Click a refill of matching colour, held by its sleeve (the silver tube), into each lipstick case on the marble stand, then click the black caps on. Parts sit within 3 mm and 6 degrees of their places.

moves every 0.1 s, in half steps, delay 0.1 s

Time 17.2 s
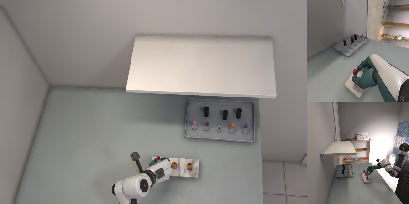C558 R475836389484578561597503522003t517534624i516559625m506545563r490543556l478542551e472851294

R498504496
R498502496
R498504496t500511496i501489496
R499504498
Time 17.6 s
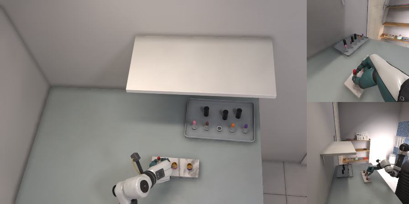C558 R475837388484577561597503522003t518534624i517559625m506545563r490543556l478542551e472851293

hold
hold
hold
R497496499
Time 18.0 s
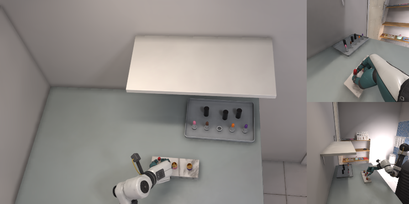C558 R475838388484577562597503522003t518535624i516559625m506545563r490543556l478542551e473851293

R497490499
R497482499
R499478498
hold
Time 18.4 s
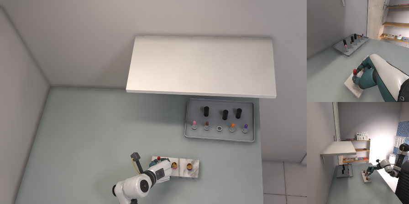C558 R475836389484578561597503522003t517534624i516559625m506545563r490543556l478542551e472851295

Rt499510497
R499494498
hold
hold
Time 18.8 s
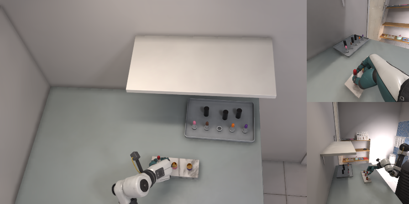C558 R475835389484577561597503522003t516534624i516559625m506545563r490543556l478542551e472850296

R498498496501500497500
R497498497500500494500
R497500497501500491500
R497498499501500491500
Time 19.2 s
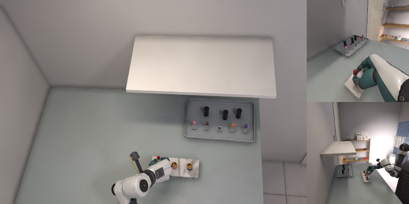C558 R475835388486578561597501522003t516534624i516559625m506545563r490543556l478542551e471851295

hold
hold
hold
R501500497
R501504497499500503500
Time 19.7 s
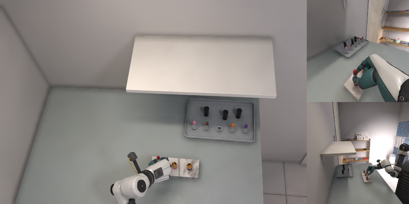C558 R475835389488578561597497522003t516534624i516559625m506545563r490543556l478542551e470851294

R501504497
R499502498
R499502498
R499504498
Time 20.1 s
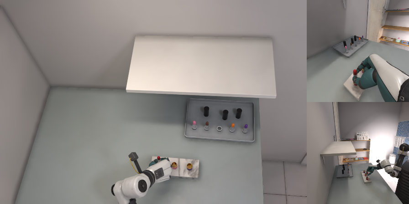C558 R475837389487578561597499522003t516534624i516559625m506545563r490543556l478542551e471851294

R498504496
R498504496
R499504498
hold
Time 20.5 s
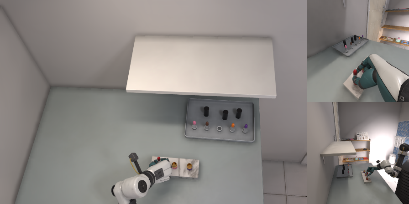C558 R475838389487578561598499522003t516534624i516559625m506545563r490543556l478542551e471851293

R501498497
hold
hold
R499496498
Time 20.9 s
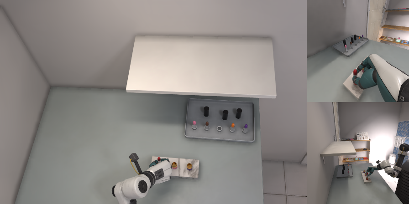C558 R475839389487578561597499522003t516534624i516559625m506545563r490543556l478542551e472851293

hold
R499502498
R499510498
R498516496
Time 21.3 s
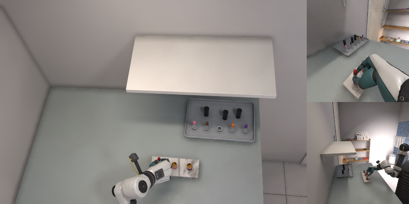C558 R475839389487578561597499522003t516534624i516559625m506545563r490543556l478542551e472852292

R499514498
R499510498t500505499i501494499
Rt500501500i500500501
Rt500498500i500502500
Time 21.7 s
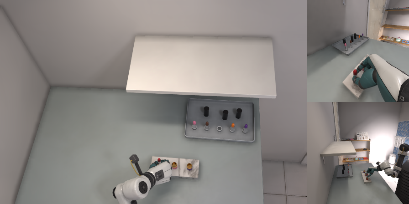C558 R475842389487578561597499522004t516533624i516559626m506545563r490543556l478542551e472852291

Rt500496499i500504499
Rt499494500i499507499m500500502r500499502l500499501
Rt499494500m500501504r500497503l501498505
Rt499497500m500499507r500498506l500499503
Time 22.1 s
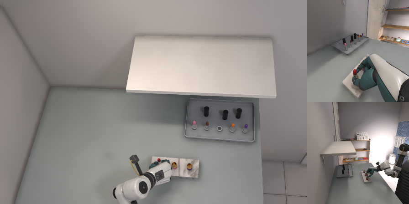C558 R475842389487579561597499522011t516529624i515564625m506545564r490542557l478541552e473852291

Rt500499500m500499504r500499504l501499506
Rm500499506r500500503l501499504
Rm500499504r500500502
Rr500500502l500500502
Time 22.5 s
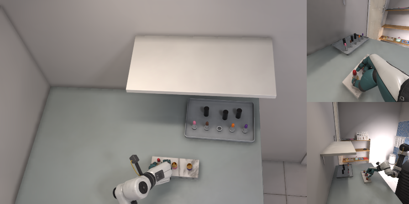C558 R475842389487578561597499522014t515527624i515567625m507544571r490540562l479540558e473852291

Rm500500502r500500502l500500501
Rr500500502l500500501
Rm500501502r500500502
R497496499
R498494501t500504500i500496500
hold
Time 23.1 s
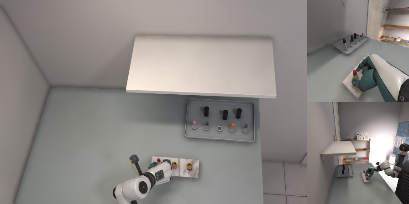C558 R475842389487578561597499522013t515527624i515567625m507544574r490540566l479539559e472852291

R497496499i501496500
Rt500503500i501495500
Rt500503500
Rt500503500i500496500
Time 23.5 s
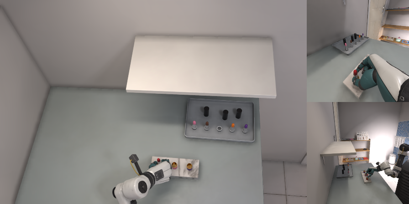C558 R475842389487578561597499522006t515532624i516561625m507544575r490540566l479539559e472852291

Rt500503500i500495500
Rt500501500i500498500
Rt500505498i501494498m500500498r500500499l500500499
Rt501510497i502491496m500500497r500500497l500500497
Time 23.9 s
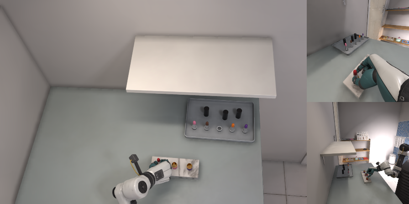C558 R475842389487578561597499522005t515532624i516559626m507544574r490540566l479539559e472852291

Rt501511496i502490496l501500497
Rt501511497m500500497r500500497
Rm500500497r500500497l501501498
Ri501490497m500500497l501500498
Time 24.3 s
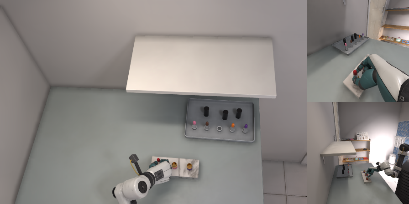C558 R474842389487578561597499522003t515533624i516558625m507544570r490540562l479540556e472852291

Rm500500497r500500497l500500498
Rm500500497r500501497l500500498
Rt502521492i504480491m500500497
R499494498t504535484i507467482m500500497l500501498
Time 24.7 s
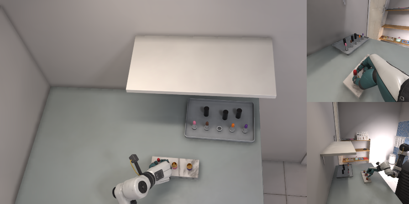C558 R474842389487578561597499522003t515534624i517558625m507544567r490540559l479540553e472852291

R499498498t505541477i507461475m500500497r500501499
R499506498t506541477r500501499
R501518497i508461475m500501498r500501499l500501499
R501522497r499501499l500501499
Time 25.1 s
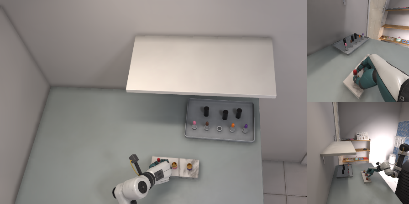C558 R474842389487578562597499522001t515536623i516558625m507545564r490542557l478541552e472852291

R499526498r499501499
R498526501
R499526503
hold
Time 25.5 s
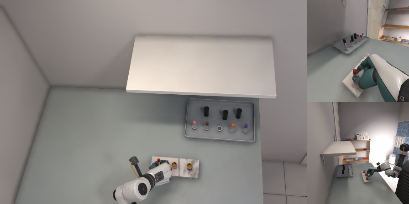C558 R474843389487577562597498522001t517536623i516558625m507545563r490542557l478542551e473853290

R499518503
R499508503
R499500503
R499492503
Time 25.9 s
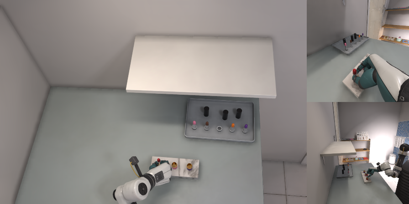C558 R474843389487578561597498522001t517536623i516558625m507545563r490542557l478542551e473852290

R499490503
hold
R500492500
hold
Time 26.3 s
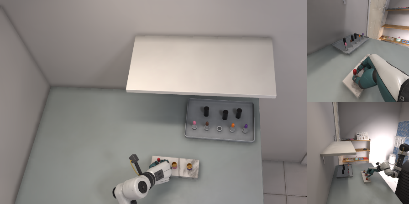C558 R474843389487579560597499522001t517536623i516558625m507545563r490542557l478542551e472852291

hold
R501494497t502522491i504478490
R501496497t501500500i500499500
Rt500498500i499502500
R499498498t500497500i499504500
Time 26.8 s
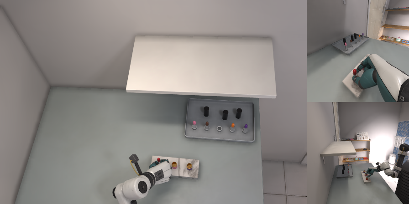C558 R475843389487578561598499522004t517533624i516559625m507545563r490542557l478542551e472852291

Rt499491500i499510500m500500502r500500502l500499501
Rt499490500i500511500m500498506r500499504l500500503
Rt499492500i500507500m500499504l500499504
Rt499498500i500502500m499499507r501497504
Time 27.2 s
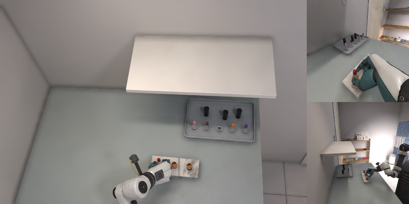C558 R475843389487578561598499522017t516525624i515569625m507544567r490542559l478541553e472852291

Rm499500506r501498504l501497504
Rl501498503
Rr500500502l501499503
R501486491m500500502r499500502
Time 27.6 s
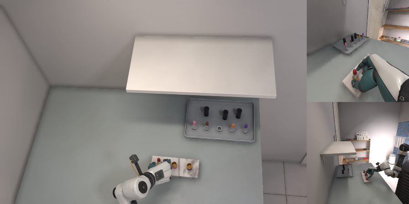C558 R475843389487578561597499522018t515524624i515570625m506544573r491539564l479539558e472852291

R503470481
R512450476r500501501l500500501
R522434480500502500500r500501501
R539432499500504500500t500504499i500496499
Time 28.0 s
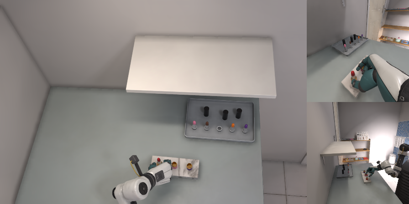C558 R476837386487578561598499522018t515524624i515570625m506543574r490540565l479539559e473851293

R555444529500506500500t501518495i502482495m500500498r500501498l500500498
R568464554500508500500t500507499i500493499m500500499r500501500l501500500
R573482571500512500500t502520494i503481494m500500497r500500498l500501498
R572496579503516501500t500498501i500502501m500500501r500500501l500500501
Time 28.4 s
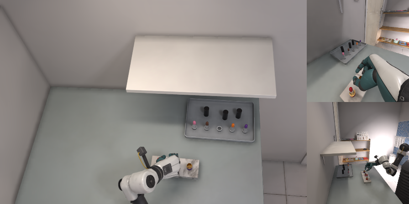C558 R487828393490578561598499518001t516535622i516559623m506543573r490541565l479539559e487846306

R567508583503520501500t499490503i498509503r500499501l500500501
R562516582502522499500
R561524583500524500500r500500501
R557532580500524500500
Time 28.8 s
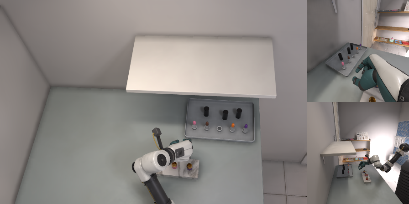C558 R501830410498578562600499505011t515528624i515565625m506543574r490540566l479539559e494839316

R553538580503526501500
R542540569502522499500
R527538554502516499500
R510530530502510499500
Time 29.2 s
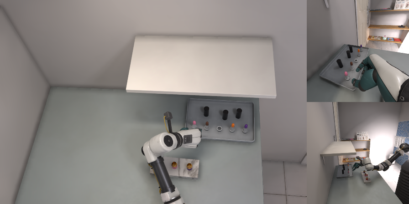C558 R511838425507578562599500489014t515526624i515566626m506543574r490540566l479539560e492832325

R503514512
hold
hold
hold
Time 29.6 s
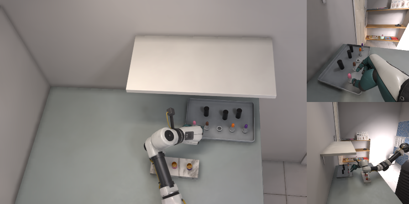C558 R512841428509578562599500486014t515526624i515566626m506543574r490540566l479539560e491831326

R499516513
R502536530t500502500i500499500
R501542534
R503530527
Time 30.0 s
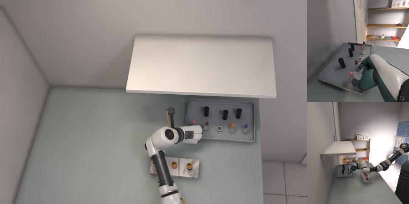C558 R513847432509578562599500486012t515528624i515565626m506543574r490540566l479539560e488829328

R501516513
hold
hold
Rt500505500i500494500
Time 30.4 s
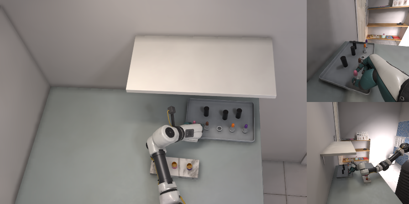C558 R513849435509577563599500486011t515528624i515565626m506543574r490540566l479539560e487828329

hold
Rt500505500i501494500
Rt500505500i501493500
Rt500503499i501495499
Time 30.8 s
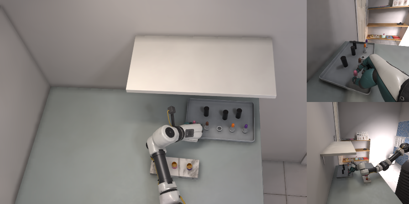C558 R513849435509577563599500486005t515532625i516560626m506543574r490540566l479539560e487828329

Rt500507498i501492497m500500498r500500498l500500499
Rt501511496i502488495m500500497r500500497l501500497
Rt501512496m500500497
Rt501513496i502488496m500500497r500500497l501501497
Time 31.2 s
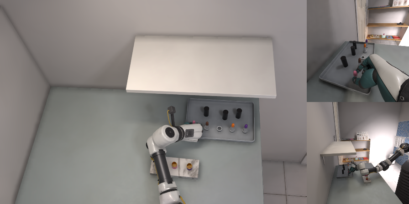C558 R513849435509577563599500486003t515533624i516558626m506544572r490540564l479539557e487828329

Rm500500497r500500497l501500497
Rm500500497
Rm500500497r500500497l500500498
hold
Rt502513496m500500497r500501497l500500498
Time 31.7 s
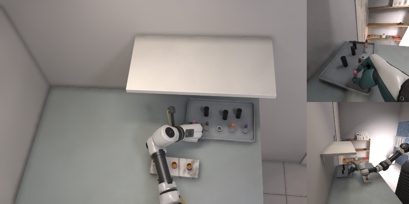C558 R513849435509577563599500486003t515533624i516558626m506544567r490540559l479540554e487828329

R498490496
R500470496498498501500m500500497l500501498
R495446483500492500500m500500497r499501498
R486428460500484500500
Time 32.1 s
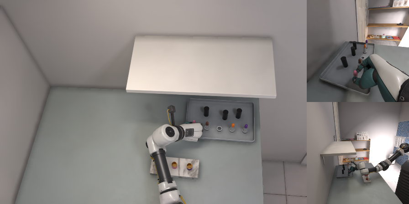C558 R513845434508578563599500488003t515533624i516558626m506544564r490541557l479540552e488828329

R476434436500476500500
R467440421501470502500m500501499r500502499l500501499
R463454411501466502500
R459464407503462501500
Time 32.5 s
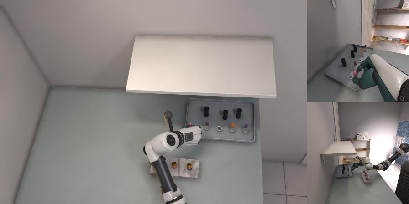C558 R507834420496577563600501506004t515533624i516558626m506545562r490543556l478541551e498836319

R456474406503462501500
R455482402501460502500
R453488403501462502500
R454498404501464502500
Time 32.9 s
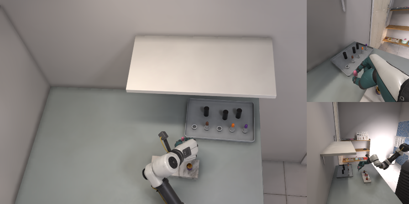C558 R498830402479576561595501531004t515533624i516558626m506545562r490543556l478542551e511841306

R456508414501468502500
R466518434499476503500
R475520456499486503500
R487514479
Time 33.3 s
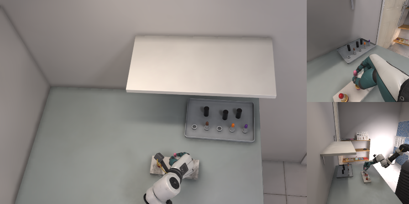C558 R491833388469576557589502546004t515533624i516558626m506545562r490543556l478542551e519843294

R495504493500498500500
R497498499
hold
hold
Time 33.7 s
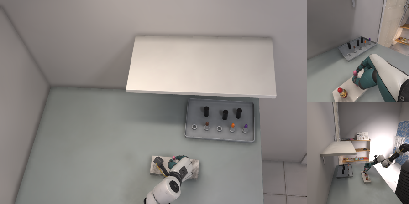C558 R491834388468576557588502547004t515533624i516558626m506545562r490543556l478542551e519844293

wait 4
R497498499
hold
hold
hold
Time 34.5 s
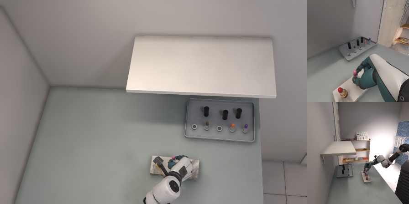C558 R490834388468576557588502547004t515533624i516558626m506545562r490543556l478542551e519844293

R498500496
R500504496
R500506496
R498506496
R497506497
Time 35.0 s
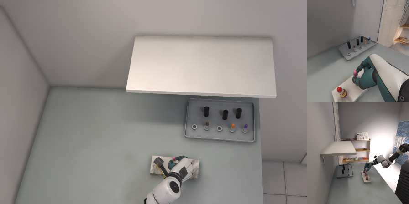C558 R491836388468576557588502547004t515533624i516558626m506545562r490543556l478542551e519844292

R497506499
R499504498
R499502498
R498502496
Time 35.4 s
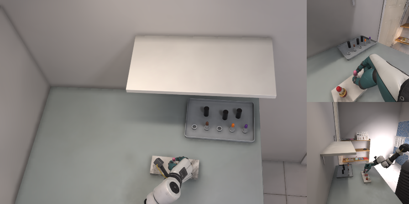C558 R491838388468576557588502547004t516533624i516558626m506545562r490543556l478542551e519845291

hold
R499500498
hold
hold
